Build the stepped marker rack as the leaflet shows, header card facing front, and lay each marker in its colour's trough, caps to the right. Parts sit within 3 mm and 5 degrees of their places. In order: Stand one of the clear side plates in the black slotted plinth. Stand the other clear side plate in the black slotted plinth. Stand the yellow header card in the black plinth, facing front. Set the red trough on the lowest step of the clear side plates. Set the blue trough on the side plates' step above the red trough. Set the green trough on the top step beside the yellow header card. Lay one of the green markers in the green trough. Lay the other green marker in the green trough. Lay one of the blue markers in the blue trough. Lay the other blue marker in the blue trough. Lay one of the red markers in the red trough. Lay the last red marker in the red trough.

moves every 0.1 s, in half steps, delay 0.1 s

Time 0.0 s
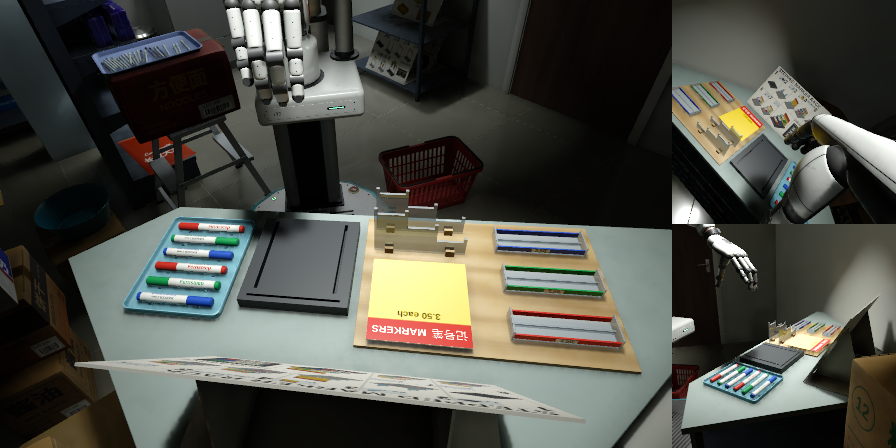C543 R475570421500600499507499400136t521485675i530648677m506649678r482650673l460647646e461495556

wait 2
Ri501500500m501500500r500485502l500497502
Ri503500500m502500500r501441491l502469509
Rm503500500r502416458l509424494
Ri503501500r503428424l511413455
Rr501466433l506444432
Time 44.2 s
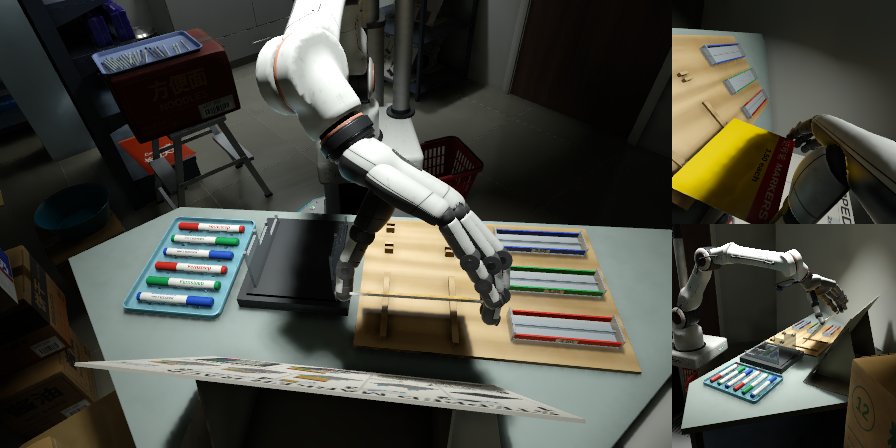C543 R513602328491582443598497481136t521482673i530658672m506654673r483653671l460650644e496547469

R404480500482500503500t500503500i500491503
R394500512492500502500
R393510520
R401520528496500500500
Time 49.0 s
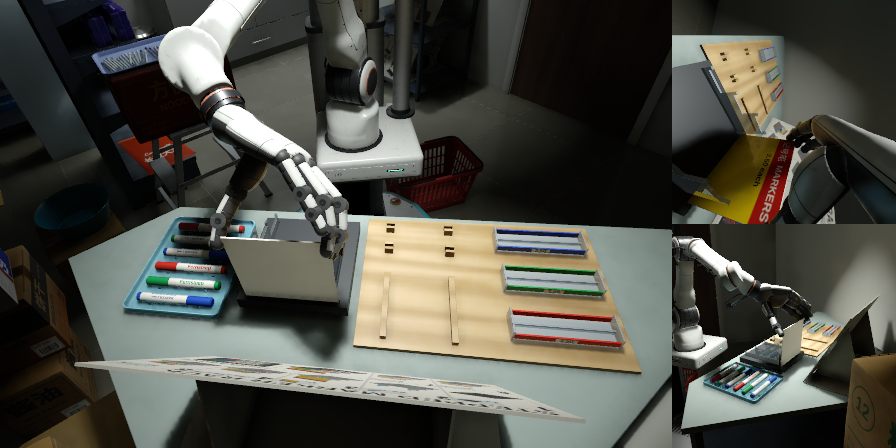C543 R468605356488570430598498481136t521480672i530657672m506654674r483653671l460650644e488537493

R502504512t499505501m500499501r500499501l500499501
R500502508
R500500506
hold
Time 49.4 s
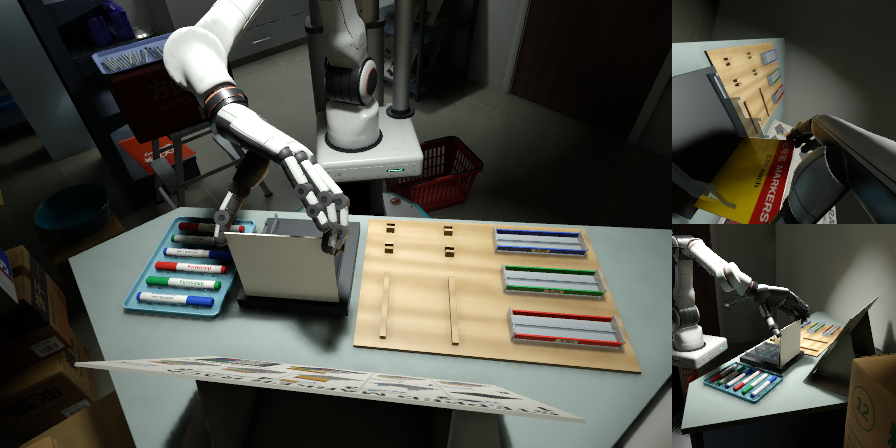C543 R469606358488570430598498481136t520481672i530657672m506654674r483652672l461648645e489536495

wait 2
R500500502
R500500504
hold
Rt502504501i500491503
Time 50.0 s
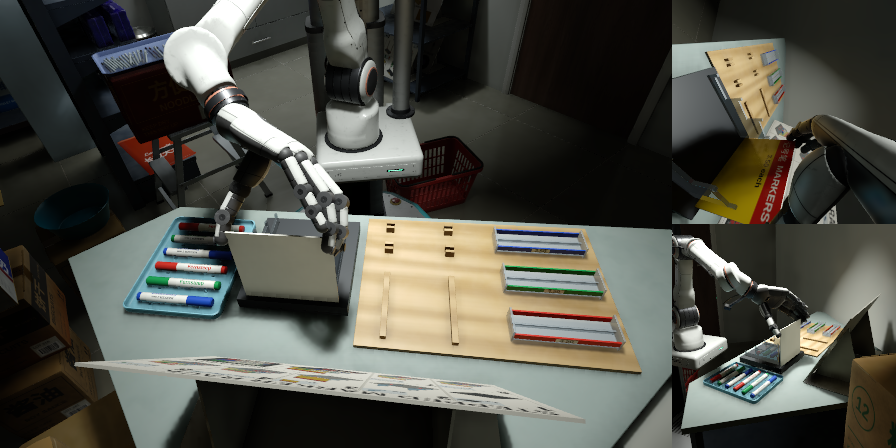C543 R469606359488571430598498481136t520481672i530657672m506653674r483652672l461647646e489536495

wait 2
Rt501502501i500495502
R500502502t499500500i499500500l500501500
Rt500499499i500501499m500501499r500501499
Rt500498499i500502499m500502499r500502499l500502499
Rt500498498i501502498m500503498r500503498l500503498
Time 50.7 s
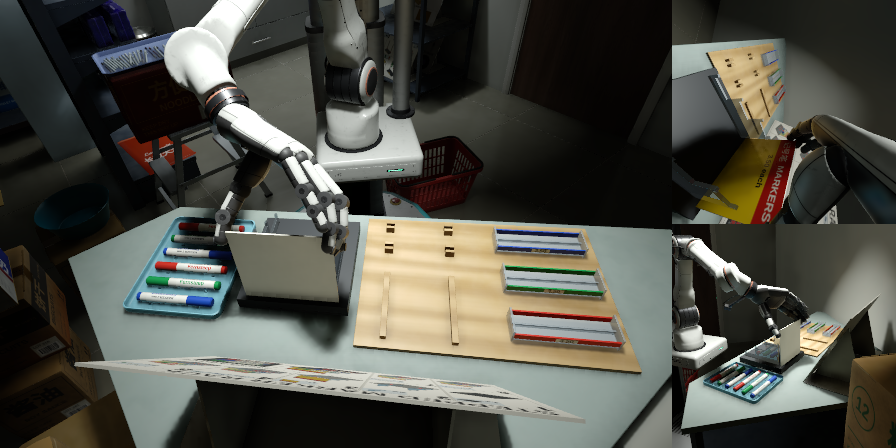C543 R469607359488571430598498481136t520479672i529659671m506654674r483652672l461648645e489536496

R500498500t500497498i500503498m500504498r500504498l500503498
Rt500492495i500507494m500509494r500509494l500510493
R500492504t504491496i500505497m500509495r500509494l500512491
R503460516t501493496r500509493l500511492
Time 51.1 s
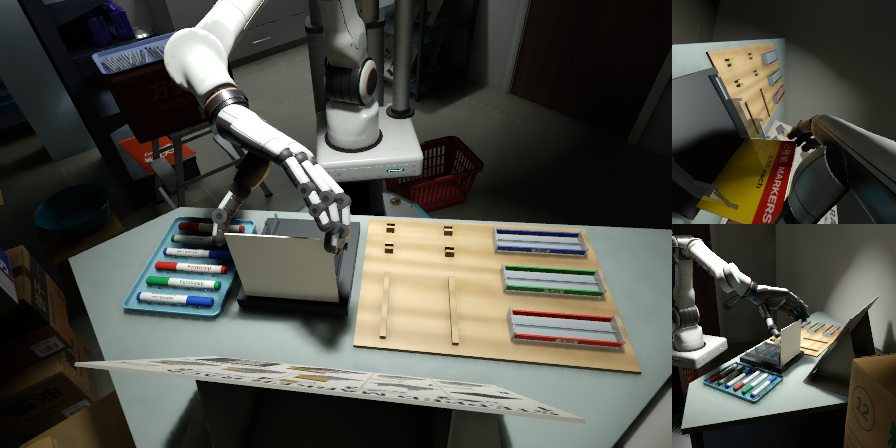C543 R469607359488571430598498481136t520475669i529662668m506659671r483657669l460653642e489536495

R503430528t499497498r500506496
R505444522t499498499
Rt500499499
R500500500
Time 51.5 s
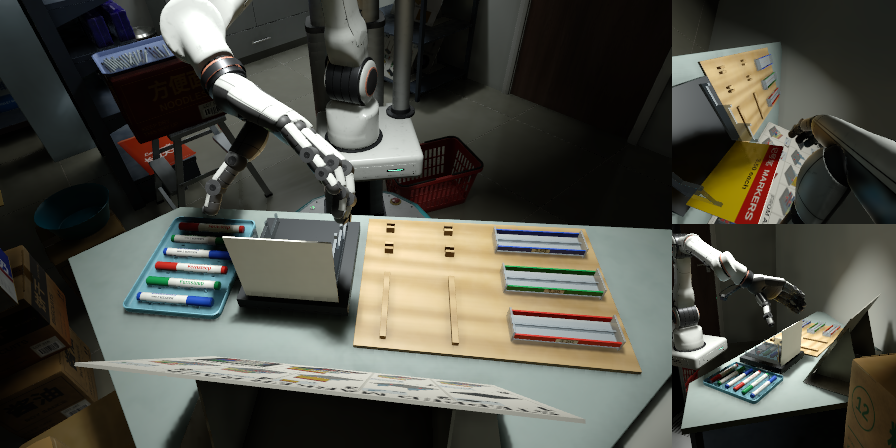C543 R470596363488570430598498481136t521468665i530665667m506665668r483667662l460663634e492534500

hold
hold
Rt500501502i501498502r500497501
Rt500506505i502493506m501496503r499473504l500488508
